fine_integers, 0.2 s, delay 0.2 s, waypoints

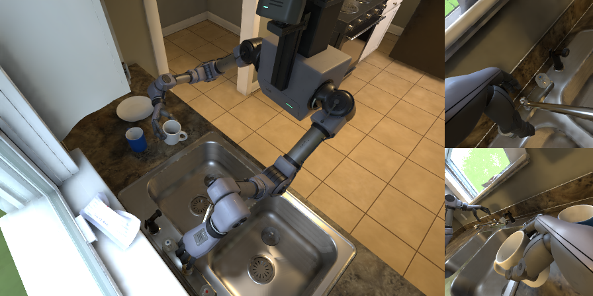R 474 -252 106, -25 87 -42, 96 28 0, 72, tips 14 6 125, 25 94 128, 5 91 125, -15 91 121, -37 91 108. L 668 258 142, 0 0 -100, -97 24 0, 80, tips 15 1 124, 25 -94 125, 5 -94 125, -15 -95 122, -38 -94 107. Base. Camera 763 496 950, -38 -49 -78, -80 60 1
47391,-25191,10625,-12645,-16816,-8090,7196,1404,579,12483,2478,9432,12750,500,9117,12527,-1472,9083,12142,-3733,9111,10834,66785,25751,14212,19303,-24774,30,7991,1514,71,12437,2481,-9401,12524,500,-9439,12527,-1508,-9487,12168,-3788,-9361,10736,0,0,0

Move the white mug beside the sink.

47293,-24491,9625,-12638,-16824,-8093,5633,1991,5079,11482,2371,7852,12938,500,7343,12244,-1468,8540,12153,-3744,9098,10866,66787,25759,14303,19360,-24720,58,8029,1521,104,12433,2460,-9407,12521,500,-9371,12527,-1551,-9464,12171,-3840,-9403,10695,-32,52,6
